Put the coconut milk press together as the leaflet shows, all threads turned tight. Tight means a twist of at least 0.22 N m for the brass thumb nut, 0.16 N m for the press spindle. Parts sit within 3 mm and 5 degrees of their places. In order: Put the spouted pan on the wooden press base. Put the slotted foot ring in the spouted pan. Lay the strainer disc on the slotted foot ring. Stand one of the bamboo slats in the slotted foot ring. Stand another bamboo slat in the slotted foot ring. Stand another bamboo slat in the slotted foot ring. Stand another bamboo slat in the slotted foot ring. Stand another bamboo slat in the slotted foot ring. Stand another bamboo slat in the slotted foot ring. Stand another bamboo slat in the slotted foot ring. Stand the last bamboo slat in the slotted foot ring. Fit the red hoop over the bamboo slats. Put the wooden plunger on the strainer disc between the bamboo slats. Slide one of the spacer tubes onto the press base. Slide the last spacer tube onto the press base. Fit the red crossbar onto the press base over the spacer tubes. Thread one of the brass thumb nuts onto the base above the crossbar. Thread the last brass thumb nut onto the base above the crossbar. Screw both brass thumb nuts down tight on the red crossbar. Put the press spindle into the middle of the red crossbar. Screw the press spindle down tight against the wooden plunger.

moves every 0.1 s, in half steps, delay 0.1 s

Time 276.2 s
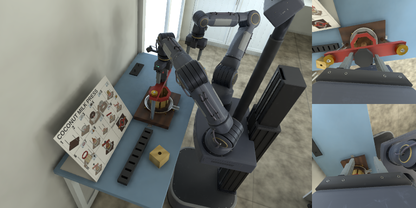C546 R566685531500600500587500451059e639634556 L520693488500600500544500590064e541625413

L500498498502390500500
L502498498502390500500e519490507
L503498496500390500500
L503498496500388500500
L502498498500388500500
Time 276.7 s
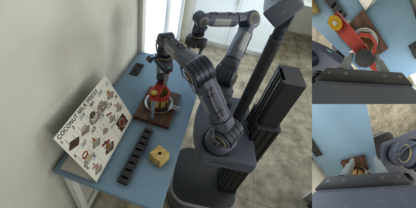C546 R565685531500600500587500451059e639635556 L520693488500600500444500583064e547621416

L502498498500388500500
L502498498502390502500
L502498498502396502460e517492507
L503498496500436500460
L501500496500476500460
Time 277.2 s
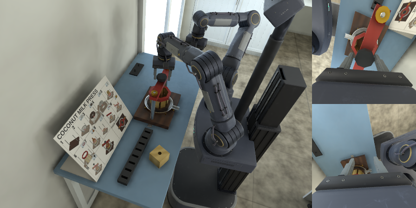C546 R566685531500600500587500451059e639634556 L520693488500600500400500499064e554618419

hold
L503498496500502500460
L505498497500502500490
L505498497500502500490
L505498497500502500490
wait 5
L505498497500548500500
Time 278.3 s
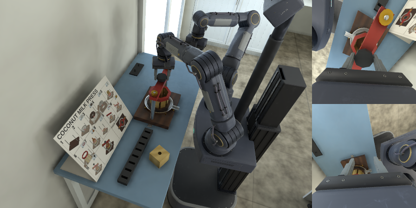C546 R565685531500600500587500451059e639635556 L520693488499600500400499495055e554618419

L505500497500596500500
L505500497500616500500
L505500497498616500500
L505500497498618500500
L505500497498620500500e470516487
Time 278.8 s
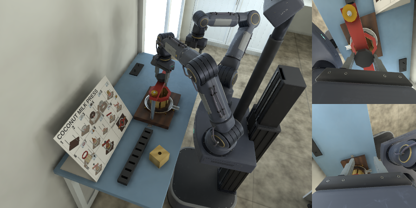C546 R565685531500600500587500451059e639635556 L520693488499600500432499573055e550620417

L505500497498618500500
L505500497498618500500
L505500497498618500500
L505500497498620500500
L505500497498620500500
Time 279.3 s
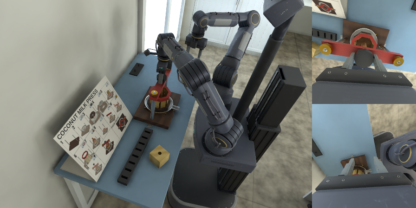C546 R565685531500600500587500451059e639635556 L520693488499600501533499594055e543624413

L505500497498618500500e468522495
L505500497498618500500
L505500497498616502500
L505500497498618502500
L505500497498618502500e472526497
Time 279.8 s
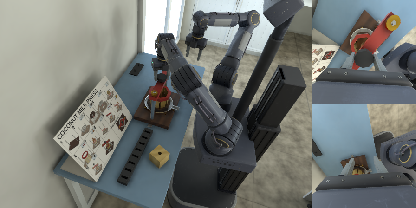C546 R565685531500600500587500451059e639634556 L520693488500600501599500515055e536629411

L505500497498618502500
L505500497500616502500
L505500497500618502500e474528498
L505500497500618502500
L505500497500616502500
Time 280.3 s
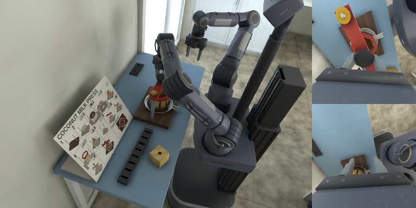C546 R565685531500600500587500451059e639635556 L520694488500600500560500420055e529635410

L505500497500618500500
L505500497500620500500e474532500
L505500497500612500500
L505500497500586500500
L505500497500554500500
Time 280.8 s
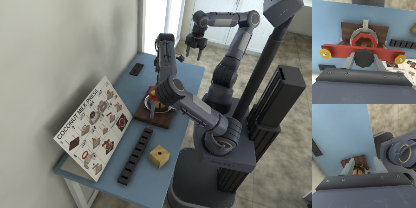C546 R565685531500600500587500451059e639635556 L520694488500600500461500408055e523643410

L505500497500542500500
L505500497500540500500
L505500497500540500500e489516504
L505500497500536500500
L505500497500524500500
